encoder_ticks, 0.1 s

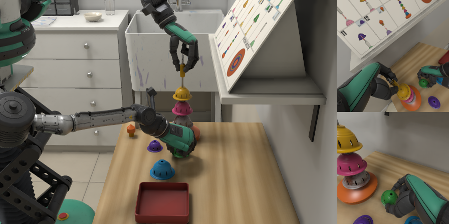R joints 50 40 -65 84 46 -36 54, 585 -110 24, 0 43 -90, 100 0 0, 23, tips 15 20 124, 15 72 125, 7 45 62, -10 43 56, -22 42 51. L joints 109 31 -107 91 77 -47 57, 587 10 246, -4 -18 -98, -96 27 -1, 9, tips 15 -35 124, 23 -59 126, 6 -59 126, -10 -42 56, -22 -41 51. Torso joints 258. Base. Camera 590 -1102 653, -4 89 -45, 100 4 -1
2616,2505,1309,3001,2570,1639,2664,23,15,20,124,15,72,125,7,45,62,-10,43,56,-22,42,51,3291,2398,830,3088,2923,1513,2700,9,15,-35,124,23,-59,126,6,-59,126,-10,-42,56,-22,-41,51,258,0,0,2048

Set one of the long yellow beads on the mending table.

2613,2498,1307,2987,2568,1648,2660,8,16,32,122,16,62,123,7,45,62,-10,42,56,-21,41,52,3337,2351,820,3083,2900,1425,2704,0,16,-46,120,23,-53,124,6,-52,123,-10,-43,56,-21,-41,51,258,0,0,2048
